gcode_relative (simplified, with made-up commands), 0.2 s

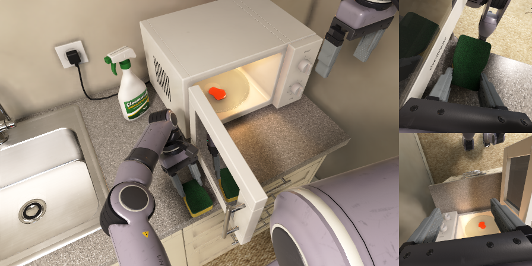R 373 -241 412, 0 0 -100, 0 100 0, 94. L 457 70 26, -57 -7 -82, -12 99 0, 49. Camera 94 226 767, 55 -29 -78, -47 -88 0

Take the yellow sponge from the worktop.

T1 G91 G1 X0.7 Y3.7 Z-1.0 A1.4 B-0.8 C-0.5 S94.0
T2 G91 G1 X0.0 Y4.4 Z11.2 A0.0 B0.0 C0.0 S48.0
